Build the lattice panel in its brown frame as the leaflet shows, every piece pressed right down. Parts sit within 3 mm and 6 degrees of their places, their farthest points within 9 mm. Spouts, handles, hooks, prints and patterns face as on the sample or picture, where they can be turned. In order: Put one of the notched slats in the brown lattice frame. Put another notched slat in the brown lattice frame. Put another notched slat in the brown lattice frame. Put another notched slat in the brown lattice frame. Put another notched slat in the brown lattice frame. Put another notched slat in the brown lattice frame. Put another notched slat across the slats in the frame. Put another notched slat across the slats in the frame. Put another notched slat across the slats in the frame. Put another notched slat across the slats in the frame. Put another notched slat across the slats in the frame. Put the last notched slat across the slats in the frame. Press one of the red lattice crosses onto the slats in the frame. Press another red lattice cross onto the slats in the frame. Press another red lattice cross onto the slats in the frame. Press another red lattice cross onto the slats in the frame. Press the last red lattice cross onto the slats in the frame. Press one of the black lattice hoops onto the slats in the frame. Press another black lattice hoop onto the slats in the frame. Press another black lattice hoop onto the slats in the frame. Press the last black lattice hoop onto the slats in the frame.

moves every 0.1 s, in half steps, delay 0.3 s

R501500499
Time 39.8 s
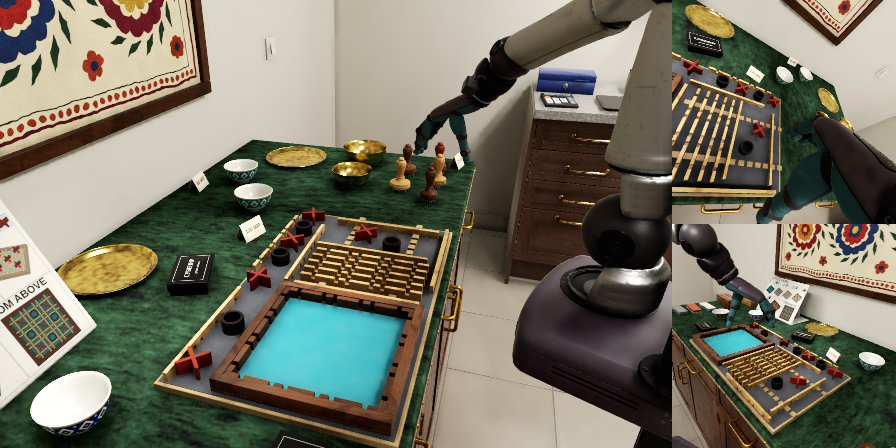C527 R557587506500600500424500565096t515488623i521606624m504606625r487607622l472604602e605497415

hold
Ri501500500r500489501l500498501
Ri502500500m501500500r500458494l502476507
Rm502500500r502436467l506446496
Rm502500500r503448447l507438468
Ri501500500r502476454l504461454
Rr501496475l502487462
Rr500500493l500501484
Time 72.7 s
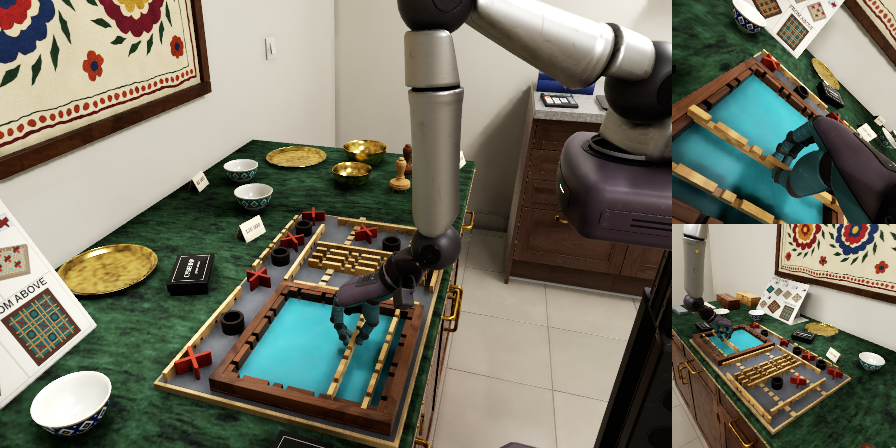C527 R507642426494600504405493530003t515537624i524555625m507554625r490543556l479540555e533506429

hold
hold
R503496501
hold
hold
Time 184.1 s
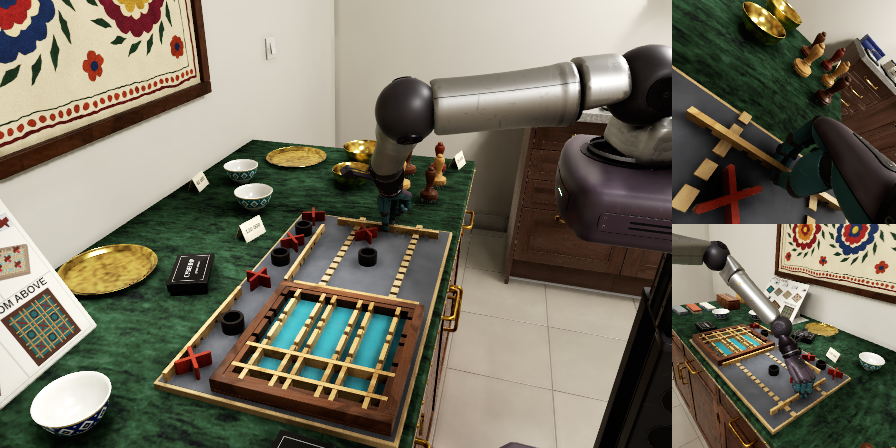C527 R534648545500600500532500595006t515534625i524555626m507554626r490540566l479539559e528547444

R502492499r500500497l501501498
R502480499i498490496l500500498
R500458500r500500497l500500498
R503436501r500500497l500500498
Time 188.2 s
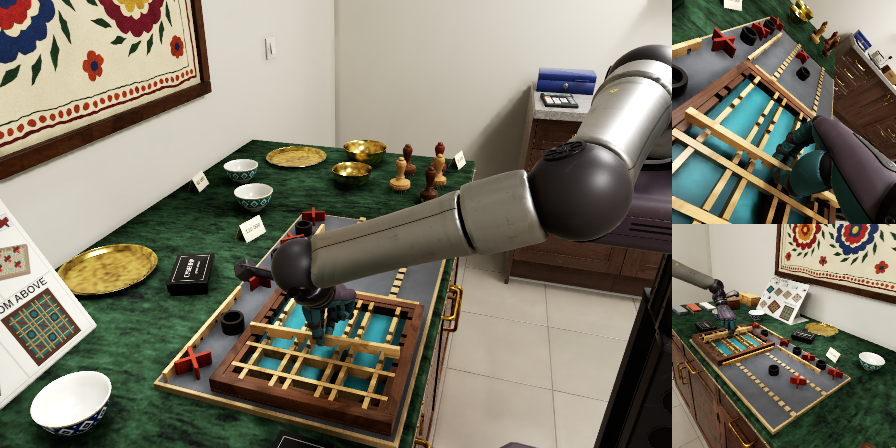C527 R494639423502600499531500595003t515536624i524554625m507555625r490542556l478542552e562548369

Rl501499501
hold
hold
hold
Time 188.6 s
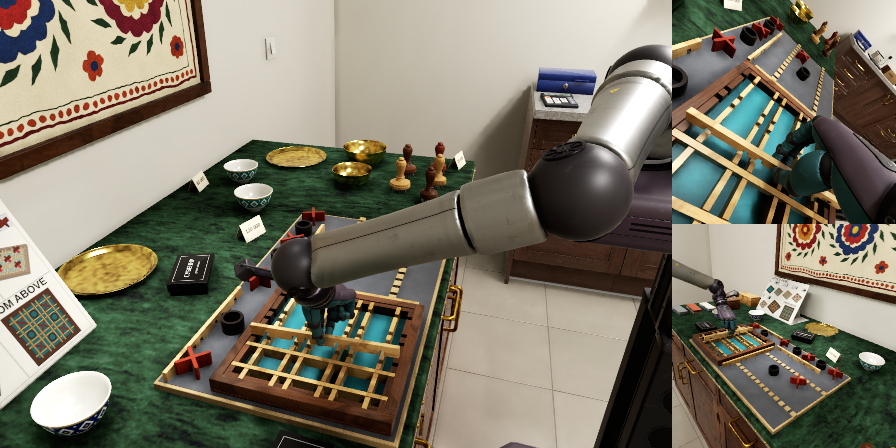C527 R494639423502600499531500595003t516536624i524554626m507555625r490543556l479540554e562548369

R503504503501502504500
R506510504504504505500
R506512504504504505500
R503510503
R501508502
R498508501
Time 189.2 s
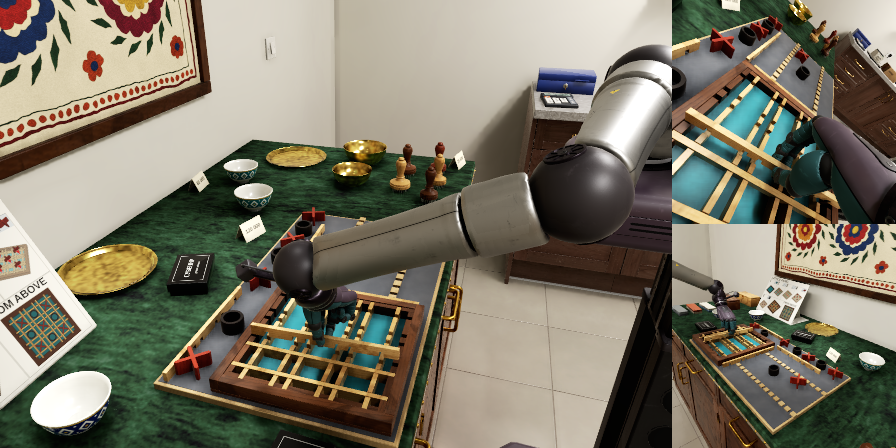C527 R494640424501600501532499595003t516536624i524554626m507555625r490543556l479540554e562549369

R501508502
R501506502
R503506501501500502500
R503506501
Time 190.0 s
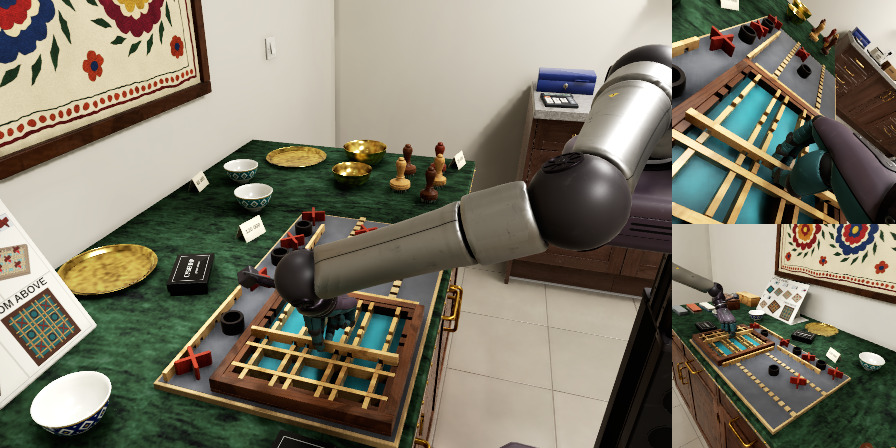C527 R494642424499600502533499594003t515536624i524554626m507555625r490543556l479540554e562551369

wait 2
R503502501t501509497i499496498m499496498l500499501
R503498501t499500500i500499500m500499500l500500501
R503496501t500498500i500502500m500502500l500501500
R503490501t500496500i500504500m500504500l500501500
R502474499i500504500m500504500
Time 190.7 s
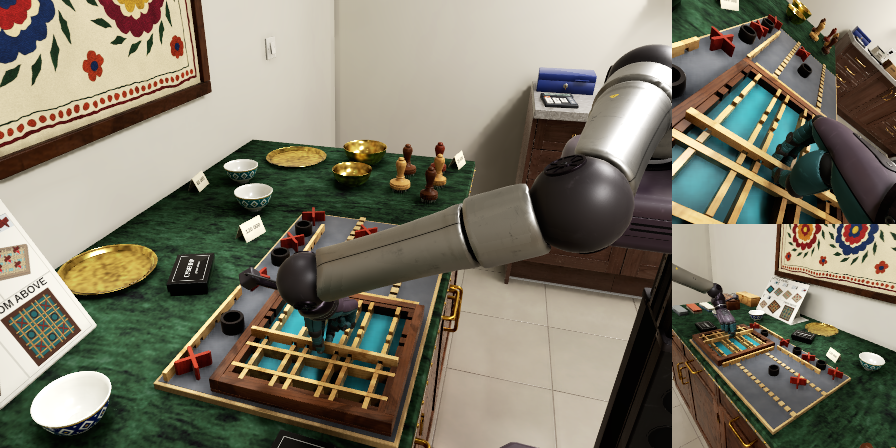C527 R494643424498600502533499594003t515536624i524554626m507555625r490543556l479540555e563552369

R500460496t500497500
R496466484497498499500t500501500i500504500m500503500r500500503l500500501
R493488475497498497500t500501500r500500504l500500502
R492512479496498495500r500499503
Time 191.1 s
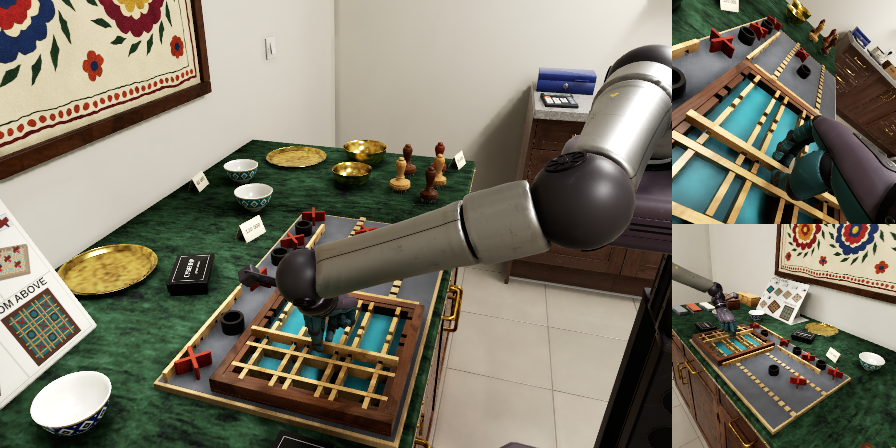C527 R493641423498600502533499594011t515532624i524558626m507559625r490543556l478541555e563551369

R496526489r500498506l500500502e495522508
R501530497m499500500
R504536499r499500503
R502538499r500500502l501500501
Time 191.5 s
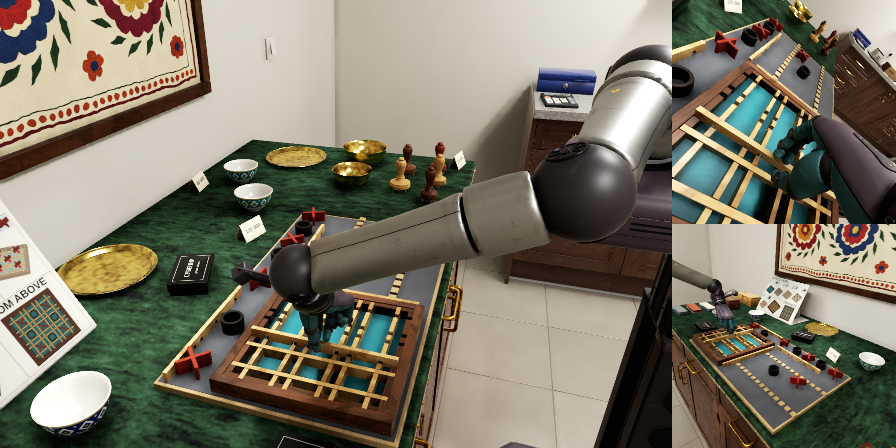C527 R492639420500600500532500595013t515533624i524561626m507561625r490542560l478540556e562548368

R503538501i499500500
R503530501
R503528497i500502501r500499501l500499501
R503528497m501502501
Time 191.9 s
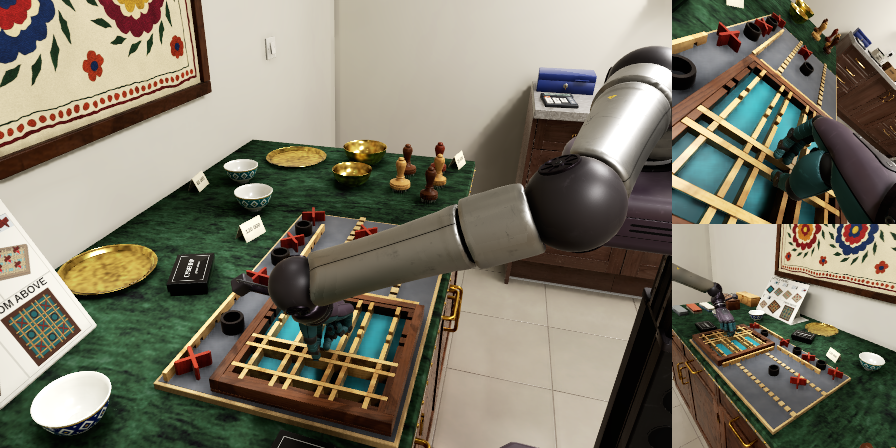C527 R492643420500600501532499595013t515533624i524560625m506561625r490541564l478540558e562552370

Ri501503501
Ri501504502m501502502
R503528497
hold
Ri501505502m500503502
R499510498496498500500
R494476500m500504502
R479456508496490501500i501506502
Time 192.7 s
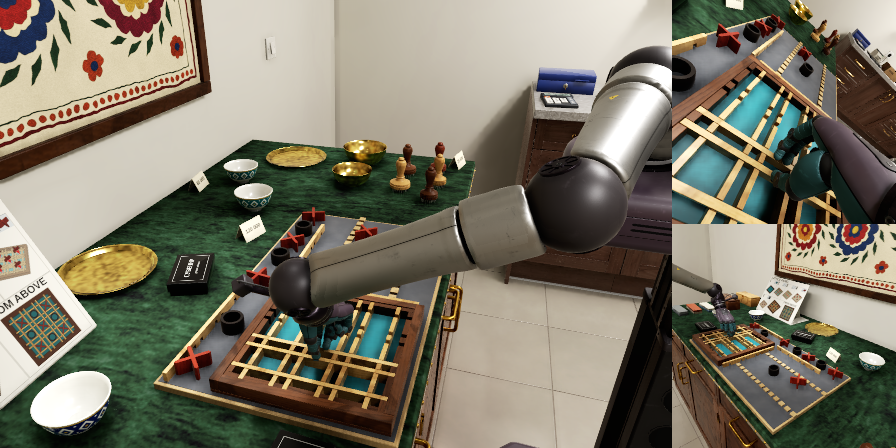C527 R492643420500600502532498595012t515532624i523559625m507560624r490540566l478539559e561553370

R459448522498478501500i501503501
R447460530498464501500i500498499m500499499e486486509
R445478531500456500500m500498499
R446490526500452500500i499497499
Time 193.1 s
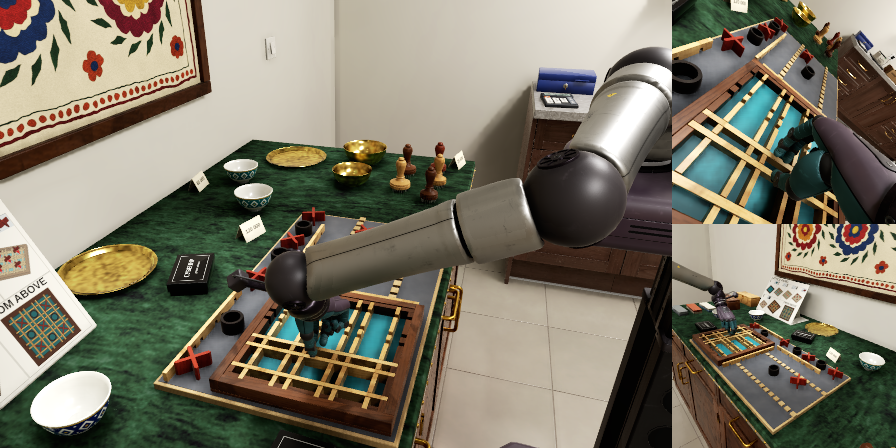C527 R490640420500600500529500596016t515533624i524564627m507563626r490540566l478539559e561550370

R449494523501452502500
R450496525501450502500
R450498525499450503500
R450498525500450500500
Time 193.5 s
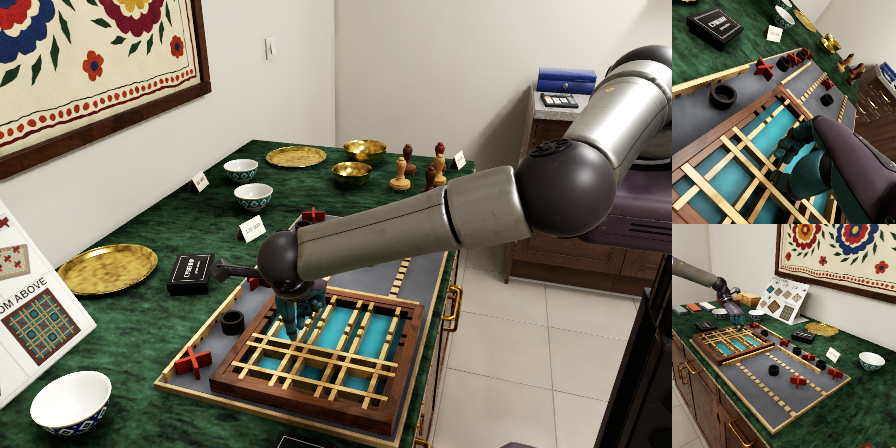C527 R480636425501600500504500600014t515533624i524562625m507562625r490540566l478539559e559548371

R450498525500452500500
R450500525501450502500
R450498525499450503500
R450498525499450503500e467480531
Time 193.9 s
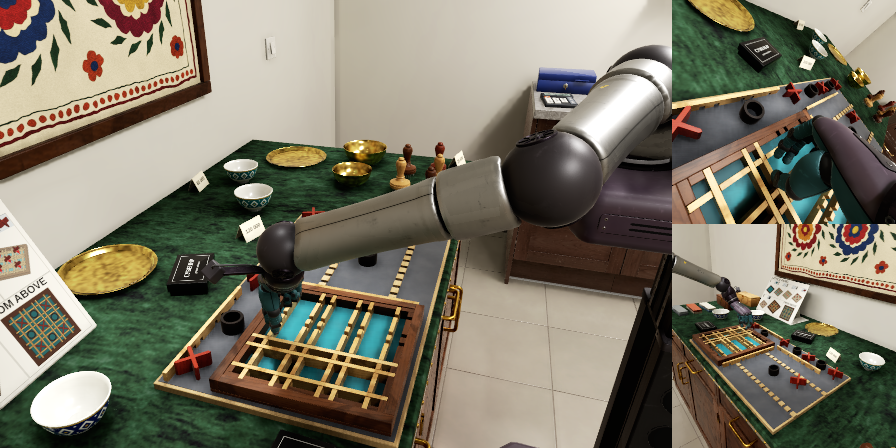C527 R471636429501600500476500597014t515533624i524561625m507561625r490540566l478539559e556547373

R450496525501452502500
R450498525501452502500
R450498525500450500500
R450498525500450500500
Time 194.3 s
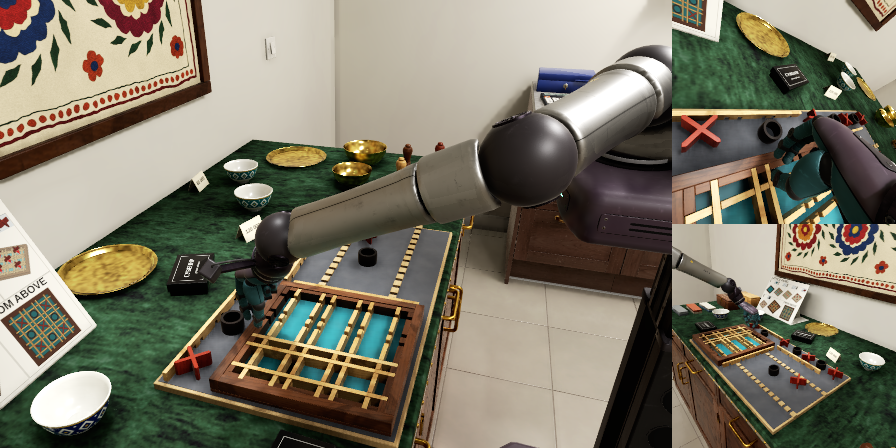C527 R462636433500600500449500586014t515533624i524561625m507561625r490540566l478539559e551543378

R450498525500450500500
R450500525498450501500
R450500525499450503500
R448504528499452503500
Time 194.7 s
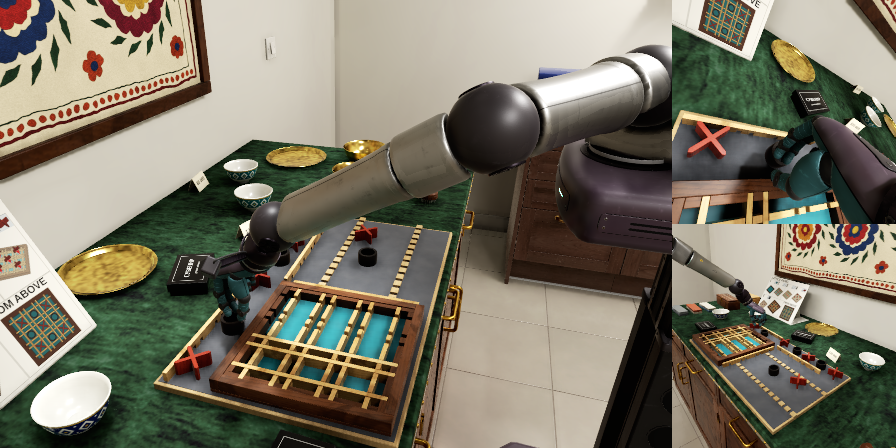C527 R453636437501600500426500568014t515533624i524561625m507561625r490540566l478539559e544537387

R444510527501456502500
R451518524501466502500
R464522518501478502500
R483522511
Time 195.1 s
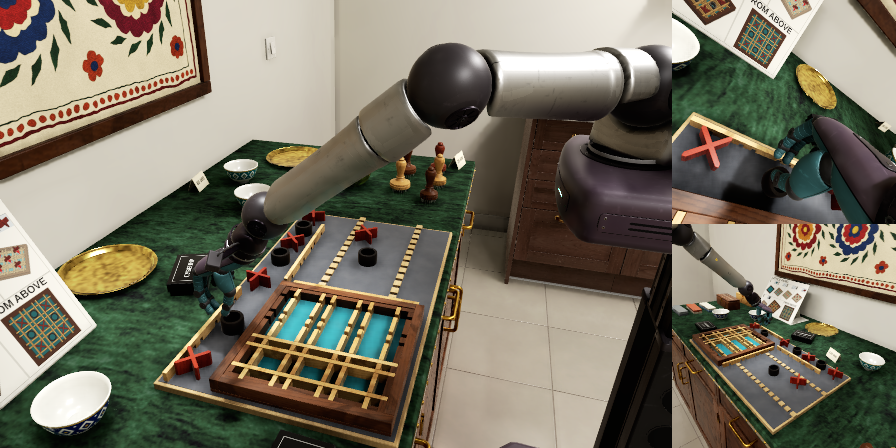C527 R445637441501600500412501547014t515533624i524561625m507561625r490540566l478539559e534529404

R495514504498496501500
hold
hold
hold
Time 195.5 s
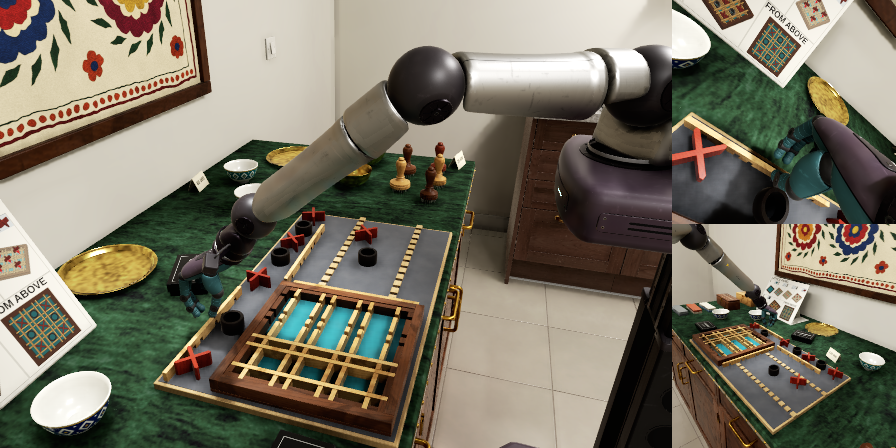C527 R438641444500600501405500532014t515533624i524561625m507561625r490540566l478539559e530531417

R503514497
R502530495
R502540495
R501534497
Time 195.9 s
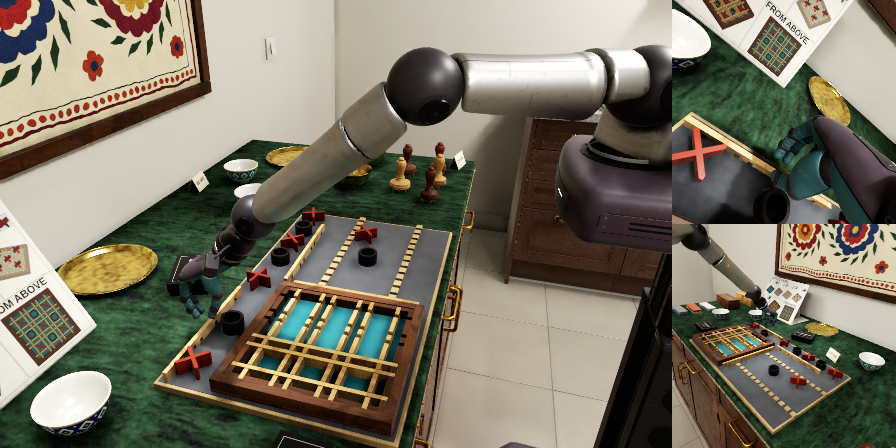C527 R438641444500600500405500532014t515533624i524561625m507561625r490540566l478539559e530532418

R503522501
hold
hold
hold
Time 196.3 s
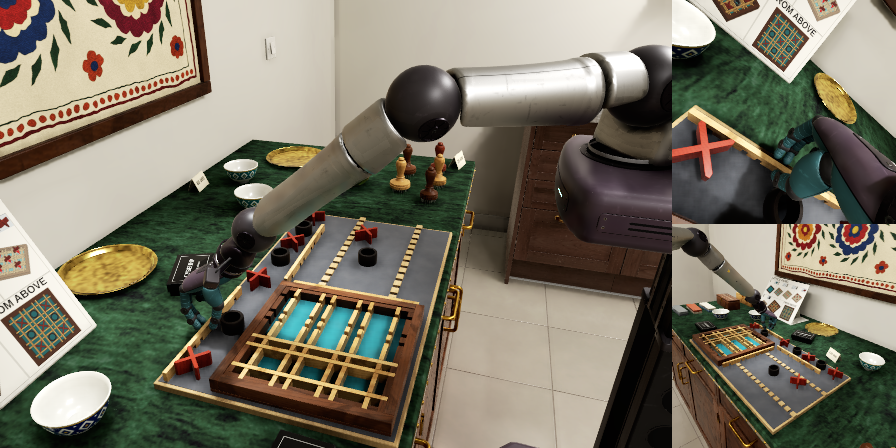C527 R438647443500600500405500532014t515533624i524561625m507561625r490540566l478539559e530537418

hold
Rt500505500i500495500m500495500
hold
Ri500494500m500495500
Rt500505500i500494500m500494500
Rt500502499i500499499m500499499
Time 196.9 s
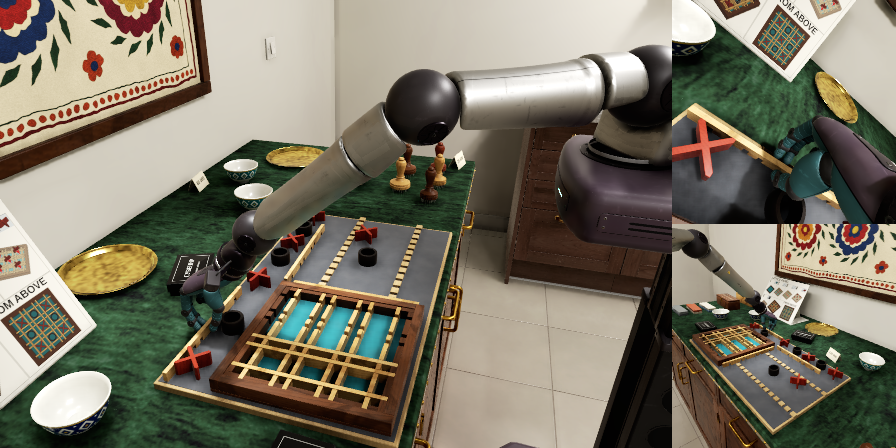C527 R438648443500600500405500532012t515533624i524561626m507561625r490540566l478539559e530539418

Rt501508497i499497498m499497498r500500499
Rt502515494i498495497m499495496r500500497l501500497
Rt502518493i498492497m499492496
R503490501r500500497
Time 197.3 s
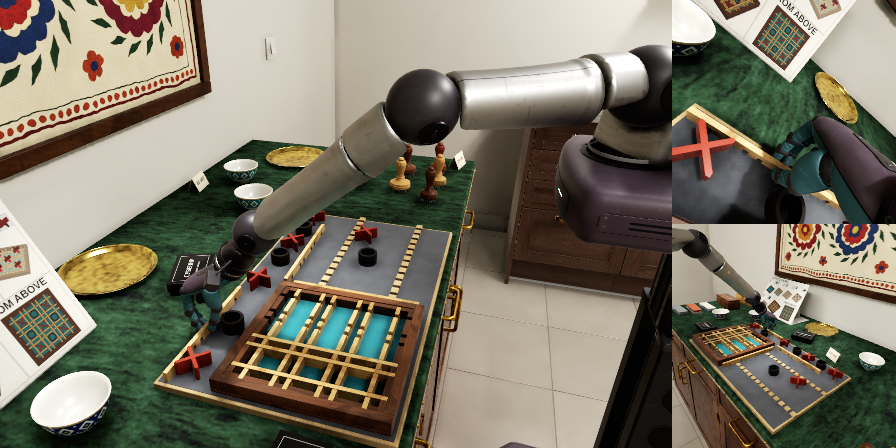C527 R438648443500600500405500532005t515536625i524556626m507556626r490540566l478539559e530539418

R503476501r500500497l501501498
R503452501t501515495l501501498
R503430501r500500497l500500498
R503416501r500500497l500500498
